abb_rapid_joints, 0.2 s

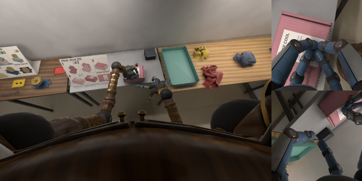R joints -19 -30 7 124 0 -50 6, 501 -188 174, 68 11 -72, 71 10 69, 16, tips 0 -18 178, 146 0 158, 0 17 179, -146 0 157. L joints -38 9 28 83 29 -76 65, 624 -43 99, 15 -57 -81, -55 -73 41, 7, tips 0 15 179, 13 5 178, 8 -12 177, -6 -4 174. Torso joints 604. Base. Camera 89 -5 1043, 37 -2 -93, -6 -100 0
T_ROB_R: MoveAbsJ [-19.5,-30.3,7.4,123.6,-0.4,-49.8,6.4], vmax, fine, tool0;
T_ROB_R: g_MoveTo 16.1;
T_ROB_R: Set_thumb [0.0,-18.4,178.3];
T_ROB_R: Set_index [146.0,0.1,157.6];
T_ROB_R: Set_middle [0.0,17.2,178.6];
T_ROB_R: Set_ring [-146.3,-0.1,157.2];
T_ROB_L: MoveAbsJ [-37.6,8.7,27.8,82.8,29.4,-76.2,65.2], vmax, fine, tool0;
T_ROB_L: g_MoveTo 7.2;
T_ROB_L: Set_thumb [0.0,15.0,178.6];
T_ROB_L: Set_index [13.3,5.0,178.3];
T_ROB_L: Set_middle [8.5,-11.8,176.5];
T_ROB_L: Set_ring [-6.0,-4.0,173.8];
Set_torso [603.9];
Set_base [0.0,0.0,0.0];

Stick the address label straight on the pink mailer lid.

T_ROB_R: MoveAbsJ [-19.4,-30.5,7.6,123.6,-0.3,-49.5,6.3], vmax, fine, tool0;
T_ROB_R: g_MoveTo 15.7;
T_ROB_R: Set_middle [0.0,17.3,178.6];
T_ROB_R: Set_ring [-146.2,-0.1,157.3];
T_ROB_L: MoveAbsJ [-37.6,8.7,27.8,82.3,29.7,-76.1,64.9], vmax, fine, tool0;
T_ROB_L: g_MoveTo 5.2;
T_ROB_L: Set_thumb [0.0,13.1,177.7];
T_ROB_L: Set_index [11.0,5.3,177.3];
T_ROB_L: Set_middle [5.3,-10.9,176.4];
T_ROB_L: Set_ring [-10.3,-5.5,176.2];
